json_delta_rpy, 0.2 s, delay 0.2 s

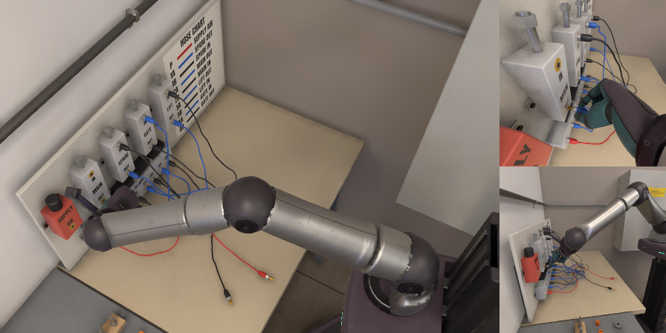R 764 -57 193, 53 -19 -83, -33 -94 1, 2, tips 15 34 125, 16 59 126, 7 45 64, -10 43 57, -22 41 52. Base. Camera 245 507 1280, 16 -57 -80, -96 -27 0

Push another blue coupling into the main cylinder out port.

{"arm": {"position": {"x": 2.2, "y": -1.1, "z": 0.1}, "grip": 0.00}}
